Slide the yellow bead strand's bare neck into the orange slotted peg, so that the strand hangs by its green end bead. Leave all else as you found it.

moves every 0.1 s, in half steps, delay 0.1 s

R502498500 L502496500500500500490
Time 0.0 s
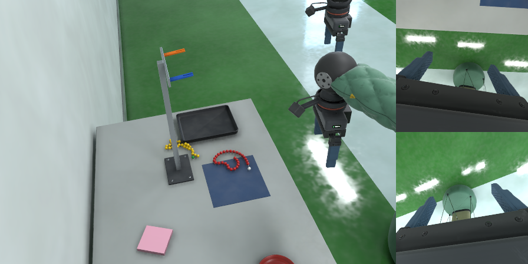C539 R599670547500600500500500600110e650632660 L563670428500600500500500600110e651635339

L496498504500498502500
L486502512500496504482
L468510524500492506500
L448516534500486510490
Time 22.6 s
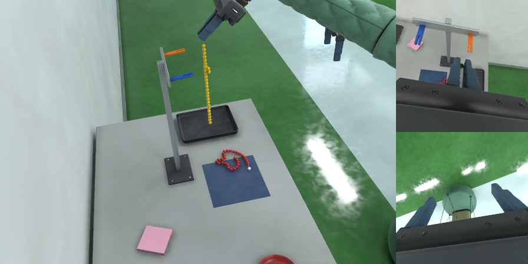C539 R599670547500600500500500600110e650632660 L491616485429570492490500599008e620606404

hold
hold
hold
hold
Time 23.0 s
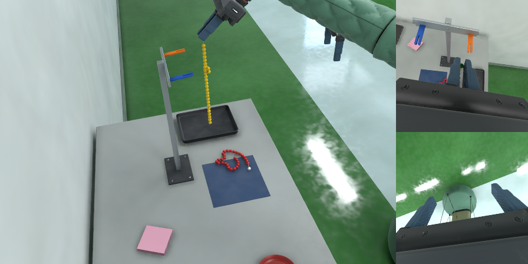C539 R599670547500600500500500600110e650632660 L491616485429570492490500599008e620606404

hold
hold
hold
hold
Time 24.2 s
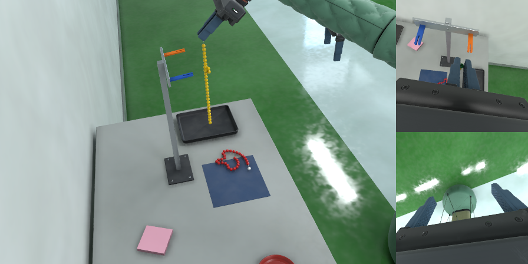C539 R599670547500600500500500600110e650632660 L491616485429570492490500599008e620606404

hold
hold
hold
hold
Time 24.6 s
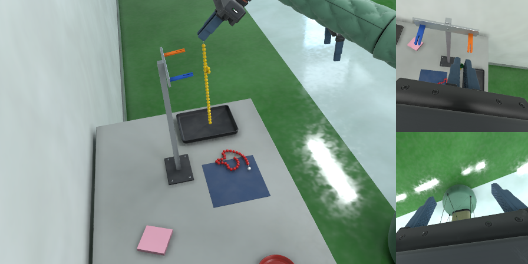C539 R599670547500600500500500600110e650632660 L491616485429570492490500599008e620606404

hold
hold
hold
hold
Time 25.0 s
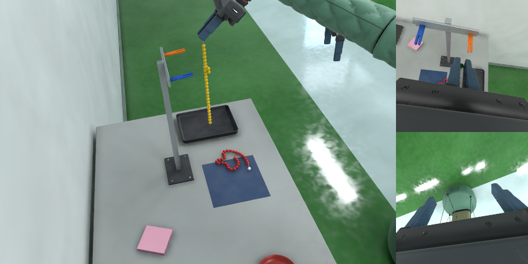C539 R599670547500600500500500600110e650632660 L491616485429570492490500599008e620606404

hold
hold
hold
hold
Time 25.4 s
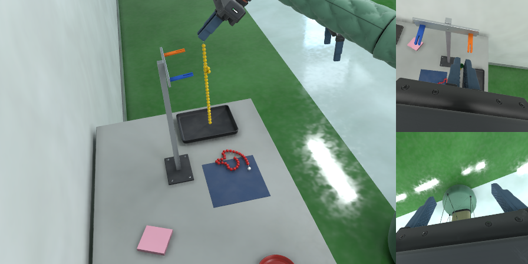C539 R599670547500600500500500600110e650632660 L491616485429570492490500599008e620606404

hold
hold
hold
hold
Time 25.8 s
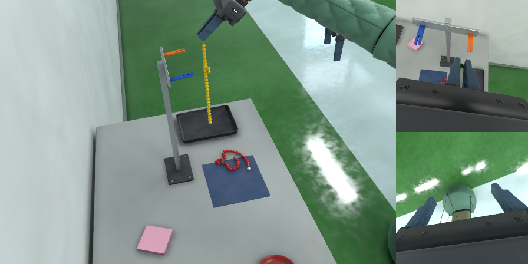C539 R599670547500600500500500600110e650632660 L491616485429570492490500599008e620606404

hold
hold
hold
hold
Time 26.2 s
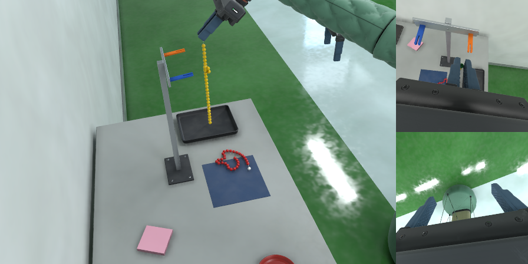C539 R599670547500600500500500600110e650632660 L491616485429570492490500599008e620606404

hold
hold
hold
hold
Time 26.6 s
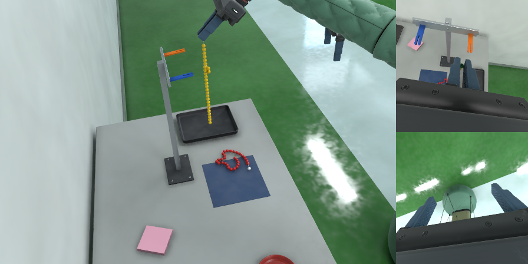C539 R599670547500600500500500600110e650632660 L491616485429570492490500599008e620606404

hold
hold
hold
hold
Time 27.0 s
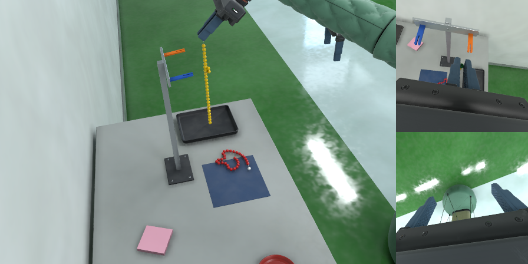C539 R599670547500600500500500600110e650632660 L491616485429570492490500599008e620606404

hold
hold
hold
hold
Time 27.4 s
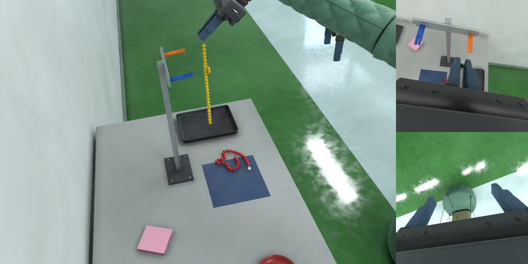C539 R599670547500600500500500600110e650632660 L491616485429570492490500599008e620606404

hold
hold
hold
hold
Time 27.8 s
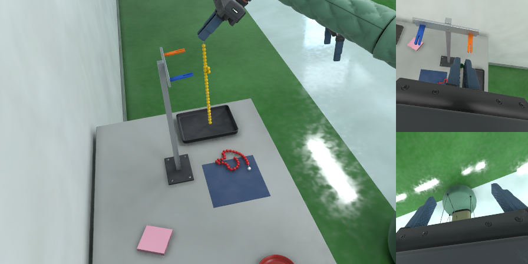C539 R599670547500600500500500600110e650632660 L491616485429570492490500599008e620606404

hold
hold
L502498498
L498500500
